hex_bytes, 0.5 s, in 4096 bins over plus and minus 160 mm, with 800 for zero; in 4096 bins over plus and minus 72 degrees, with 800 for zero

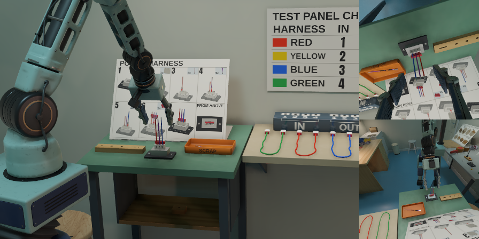R -98 565 1837, 13 83 54, -97 0 25, 70. Base. Camera 699, -1 30 95, 100 5 0

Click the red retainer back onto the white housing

70C7F64368008008007DE800800800
